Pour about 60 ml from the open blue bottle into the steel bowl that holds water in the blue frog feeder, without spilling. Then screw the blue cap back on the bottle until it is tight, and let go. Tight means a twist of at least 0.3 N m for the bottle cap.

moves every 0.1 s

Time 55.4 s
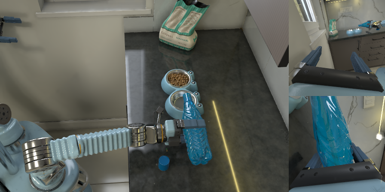C550 R553717396600500508500400498082e421702363 L356711528600507500498532405094e296700448

hold
hold
hold
hold
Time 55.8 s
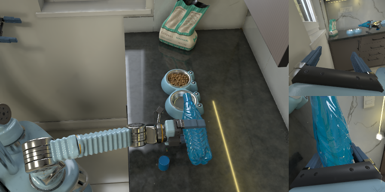C550 R553717396600500508500400498082e421702363 L356711528600507500498532405094e296700448

hold
hold
hold
hold
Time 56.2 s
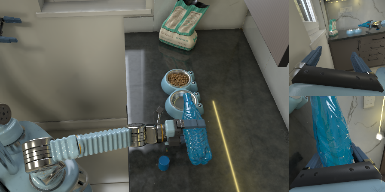C550 R553717396600500508500400498082e421702363 L356711528600507500498532405094e296700448

hold
hold
hold
hold
